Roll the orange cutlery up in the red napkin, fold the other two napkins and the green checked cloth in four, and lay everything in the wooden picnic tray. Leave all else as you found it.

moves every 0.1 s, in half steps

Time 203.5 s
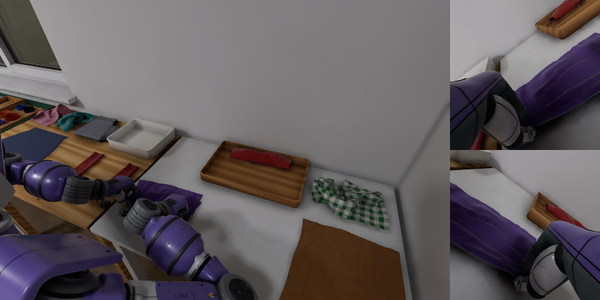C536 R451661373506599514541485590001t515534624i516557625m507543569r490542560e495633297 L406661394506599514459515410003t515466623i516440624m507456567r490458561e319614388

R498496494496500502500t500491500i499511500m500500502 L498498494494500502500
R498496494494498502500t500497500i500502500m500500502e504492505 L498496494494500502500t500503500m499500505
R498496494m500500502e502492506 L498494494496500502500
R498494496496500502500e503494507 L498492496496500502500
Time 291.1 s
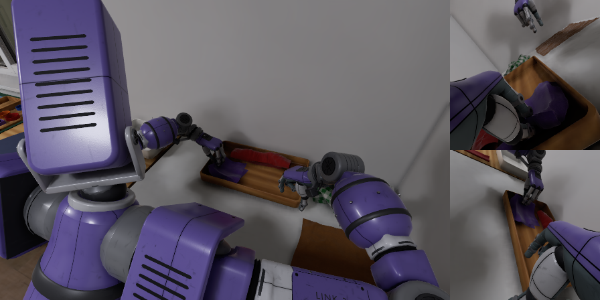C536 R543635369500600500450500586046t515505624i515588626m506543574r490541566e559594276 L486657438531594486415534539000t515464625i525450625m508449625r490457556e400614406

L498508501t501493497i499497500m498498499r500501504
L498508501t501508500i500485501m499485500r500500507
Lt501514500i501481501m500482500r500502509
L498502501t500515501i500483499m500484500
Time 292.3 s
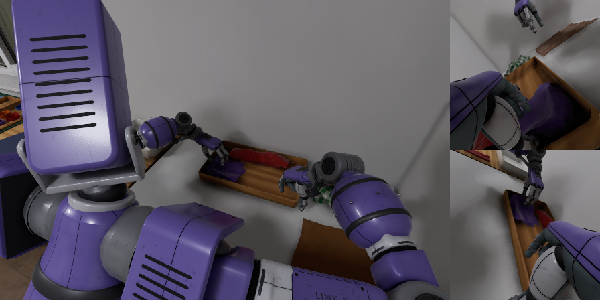C536 R543635369500600500450500586046t515505624i515588626m506543574r490541566e559594276 L485656438531594486415534539035t515479624i523429625m506429625r490460566e400614406

hold
hold
L500498500
L500494500500498500500
L500488500501498502500
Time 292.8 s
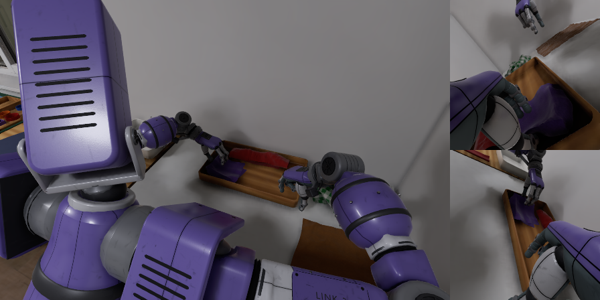C536 R543635369500600500450500586046t515505624i515588626m506543574r490541566e559594276 L485655438531594486414534539033t515477624i523429625m506429625r490460566e399614407

L500484500502498504500
L500476500502498506500
L499472498503498507500
L499470498503498507500
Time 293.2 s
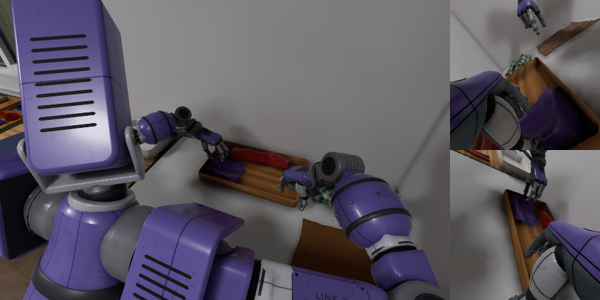C536 R543635369500600500450500586046t515505624i515588626m506543574r490541566e559594276 L485650438527596488412529538033t515477624i523429625m506429625r490460566e398611408

L497470499503496507500e486476508
L491470495503494507500e474476506
L483470490502490506500e460482504
L470474485503486507500
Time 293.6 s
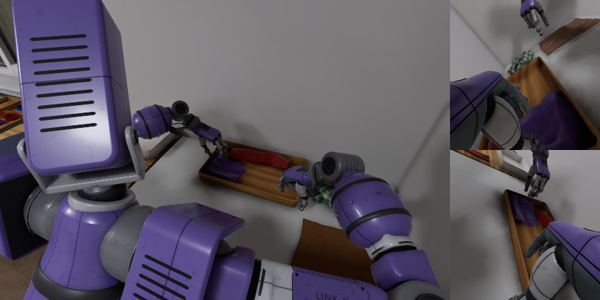C536 R543635369500600500450500586046t515505624i515588626m506543574r490541566e559594276 L482644437522597492409524533033t515477624i523429625m506429625r490460566e393607409

L459478480503482507500
L451478477501478508500
L445480473501476508500
L443480472501474508500
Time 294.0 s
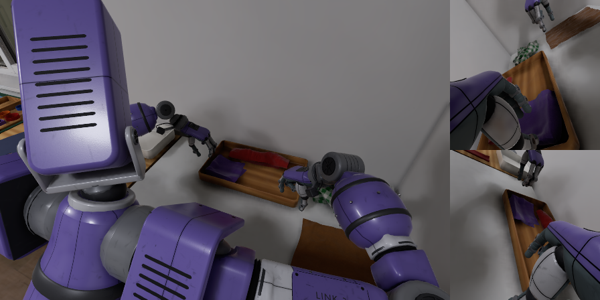C536 R543635369500600500450500586046t515505624i515588626m506543574r490541566e559594276 L472640433517598497404518520033t515477624i523429625m506429625r490460566e376603408

L443482474500474506500
L443482474499474507500
L448482474499476509500
L454484478499478509500e451472481
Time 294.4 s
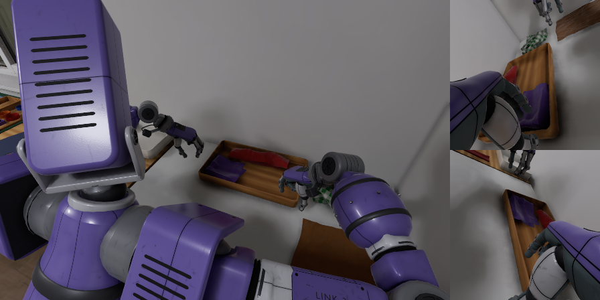C536 R543635369500600500450500586046t515505624i515588626m506543574r490541566e559594276 L459636426511599501401511499033t515477624i523429625m506429625r490460566e362599403

L462488481499482507500
L473492487499488503500
L484494494499494503500
hold
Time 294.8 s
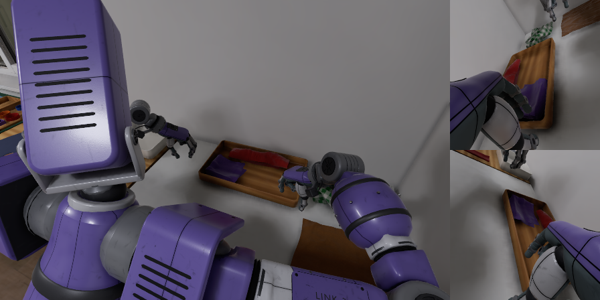C536 R543635369500600500450500586046t515505624i515588626m506543574r490541566e559594276 L454634424509600501401509491033t515477624i523429625m506429625r490460566e356596400

hold
L500500500500500500500
hold
hold
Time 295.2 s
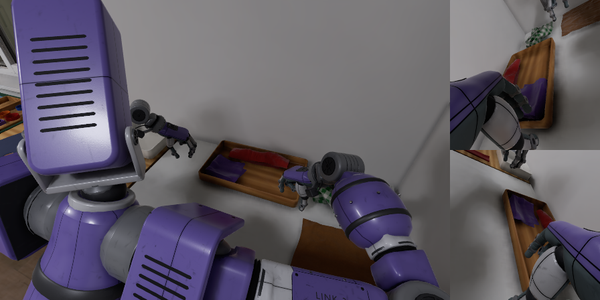C536 R543635369500600500450500586046t515505624i515588626m506543574r490541566e559594276 L454634424509600501401509491033t515477624i523429625m506429625r490460566e355595400

R500502504503498501500
R499502509503496503500
R499504518506494504500
R498506527511492506500
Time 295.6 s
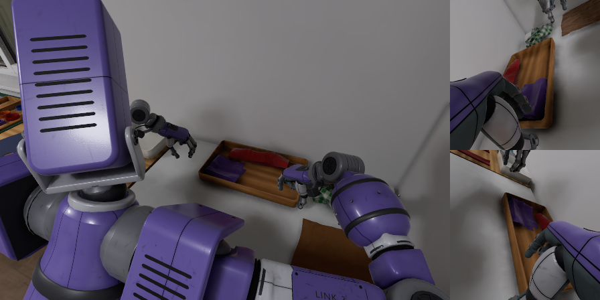C536 R543635372497600504447495585046t515505624i515588626m506543574r490541566e559595278 L454634424509600501401509491033t515477624i523429625m506429625r490460566e355595400

R499510535515488509500
R498512542518486512500
R498512546519484514500
R499514548519484514500
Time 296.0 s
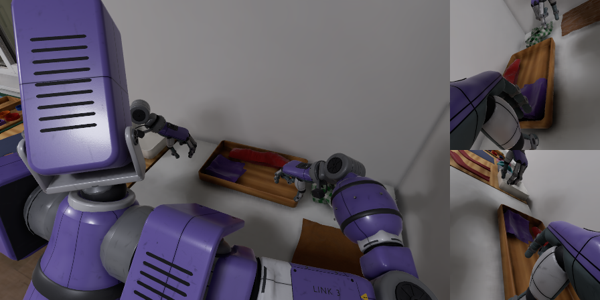C536 R542638382487598516439479577046t515505624i515588626m506543574r490541566e559602284 L454634424509600501401509491033t515477624i523429625m506429625r490460566e355595400

R498512546517484515500
R497514545517484515500
R497514545516486513500
R497516540514488512500
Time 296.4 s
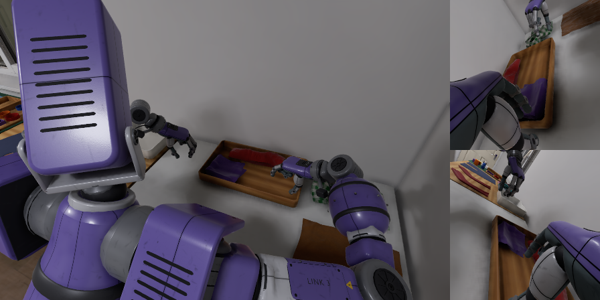C536 R541640391476594525434466567046t515505624i515588626m506543574r490541566e557611293 L454634424509600501401509491033t515477624i523429625m506429625r490460566e356595400

R496516536511488511500
R496516532508490510500
R495518530508490510500
R495520530508492510500
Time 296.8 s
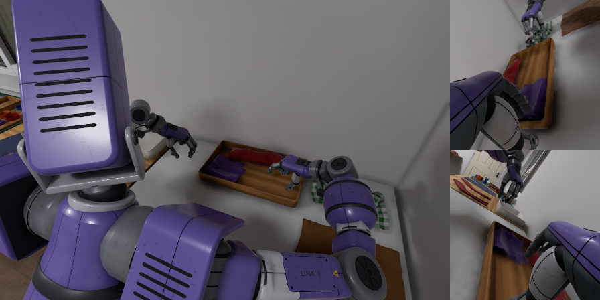C536 R540643398466590529432455558046t515505624i515588626m506543574r490541566e554617303 L454634424509600501401509491033t515477624i523429625m506429625r490460566e356595400

R495518528508492508500
R495518528508492508500
R496518528506492508500
R496518528506492508500
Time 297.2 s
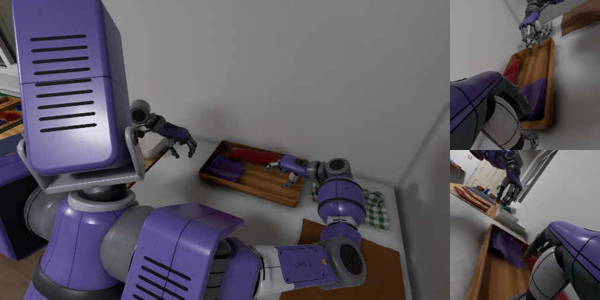C536 R538648405458585532432447551046t515505624i515588626m506543574r490541566e550621312 L454634424509600501401509491033t515477624i523429625m506429625r490460566e356595400

R497516525505494507500
R497512519504494505500
R498508512503496503500
R499504507501498502500
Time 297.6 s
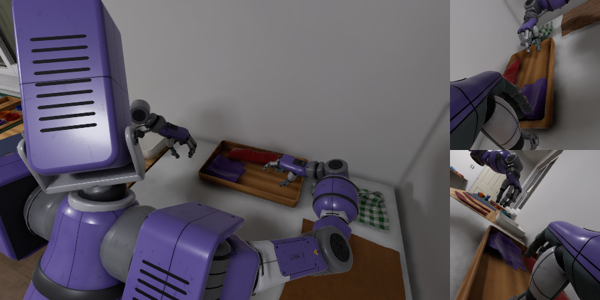C536 R538650409453582533432443546046t515505624i515588626m506543574r490541566e547622319 L454634424509600501401509491033t515477624i523429625m506429625r490460566e356595400

R500502504501500502500
hold
R500502500500500500500
hold
R502500499
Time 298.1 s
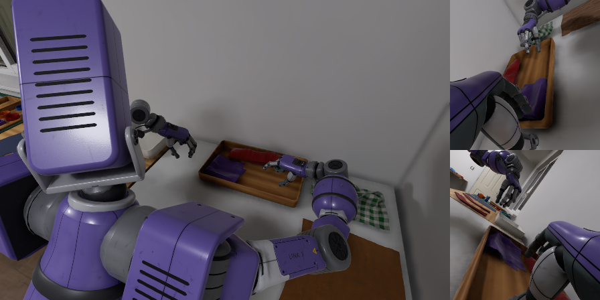C536 R538650409453582533432443546046t515505624i515588626m506543574r490541566e547622320 L454634424509600501401509491033t515477624i523429625m506429625r490460566e356595400

R501496497499502498500 L497500499500496500500
R502492495497506497500 L494500500500494500500
R504488490495512493500e519490464 L488500503501488502500
R506482484494516490500 L482500503499482503500
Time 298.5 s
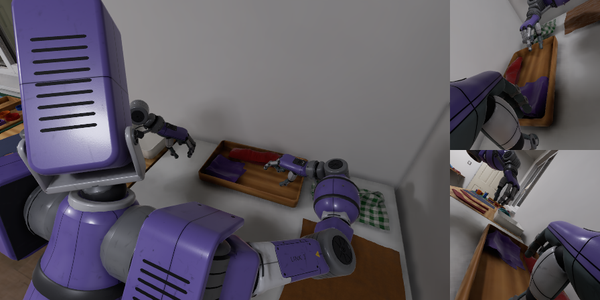C536 R538649408456584533433445550046t515505624i515588626m506543574r490541566e549622316 L452634425508600502401508486033t515477624i523429625m506429625r490460566e354595400

R508474477491522489500 L477500503499476503500
R509470475488526488500 L472500505500472504500
R510470472486528486500 L470500506500472504500
R512474471486530486500 L470500506497472503500
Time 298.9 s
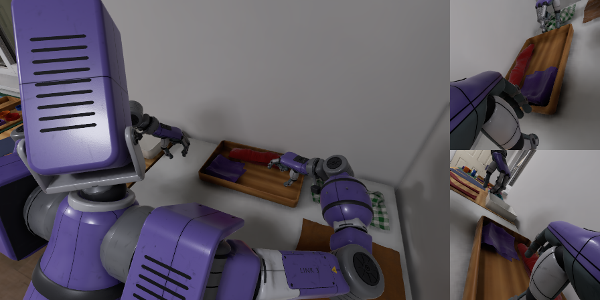C536 R541643403471590532439457567046t515505624i515588626m506543574r490541566e554616303 L446634426505600502406505467033t515477624i523429625m506429625r490460566e350594397

R515476470486530488500 L472500505497472503500
R517482469485530491500 L474500506499476503500
R519488468486532493500 L474500506499480503500
R520492470486532493500 L474500506499482503500
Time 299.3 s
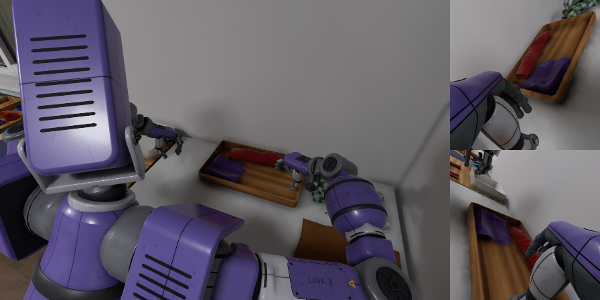C536 R545639396485595527454469583046t515505624i515588626m506543574r490541566e558608291 L440634427503600501413503450033t515477624i523429625m506429625r490460566e346593394

R520494470487532495500 L477500507501482502500
R520492470487532495500 L479500507501482502500
R521494467485534495500 L476500506498484501500
R522494469486534497500 L476500506498484501500
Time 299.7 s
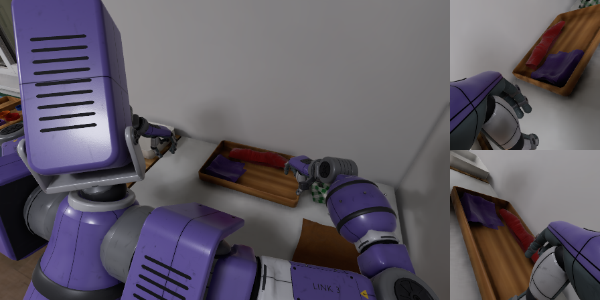C536 R550638389495598519475480595046t515505624i515588626m506543574r490541566e559601283 L435634428502600501421502439033t515477624i523429625m506429625r490460566e343592392

R522494469486532497500 L477500507499482503500
R522494469484532498500 L477500507499482503500
R521494472485532500500 L477500507498484501500
R521494472485530500500 L479500507500484500500
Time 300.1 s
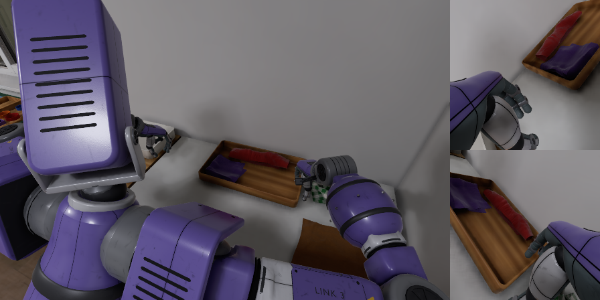C536 R555637382500600509499491600046t515505624i515588626m506543574r490541566e559596279 L430634430501600500429501429033t515477624i523429625m506429625r490460566e341591390

R518496475487526501500 L481500506500486500500
R514498481490520502500 L486500504498490501500
R510498487492514501500 L490500502501492502500
R507498491496510500500 L494500502
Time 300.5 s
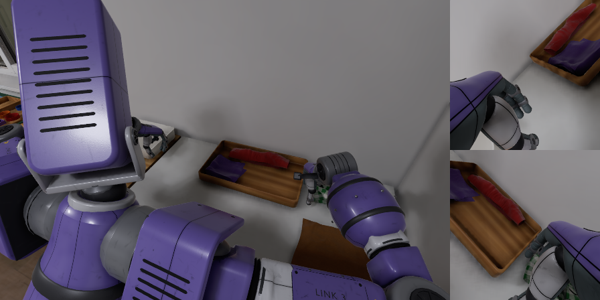C536 R558636377500600501515499599046t515505624i515588626m506543574r490541566e559595278 L427634431500600500436500423033t515477624i523429625m506429625r490460566e339591388

L496500502500498500500
hold
L500500500
hold
B499500500
